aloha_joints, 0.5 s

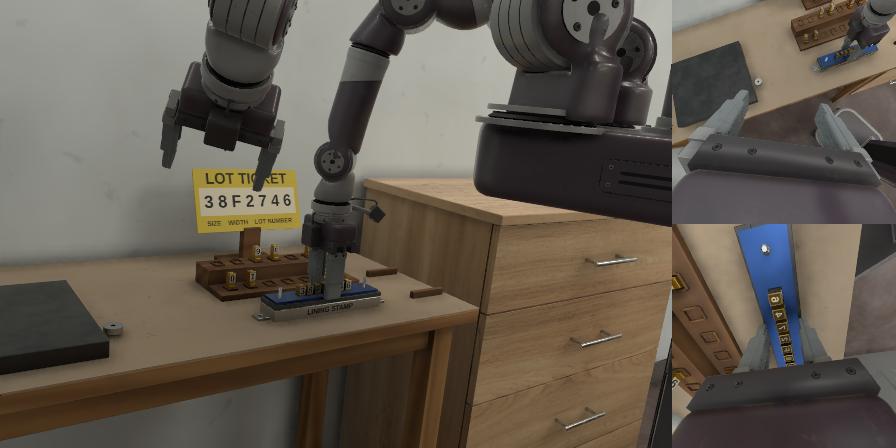R joints -22 67 13 87 -1 13 -43, 433 -40 820, 0 0 -100, -91 41 0, 41. L joints 44 15 36 113 81 43 7, 393 298 1056, 53 -43 -73, -76 -63 -19, 94. Torso joints 822. Base. Camera -80 825 1147, 49 -85 -21, -85 -52 10
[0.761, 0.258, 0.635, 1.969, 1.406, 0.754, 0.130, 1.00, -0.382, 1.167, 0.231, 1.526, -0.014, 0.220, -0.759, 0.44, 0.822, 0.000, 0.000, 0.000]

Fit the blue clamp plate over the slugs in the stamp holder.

[0.625, 0.371, 0.617, 1.842, 1.361, 0.630, 0.127, 0.53, -0.381, 1.131, 0.232, 1.552, -0.016, 0.230, -0.766, 0.64, 0.822, 0.000, 0.000, 0.000]
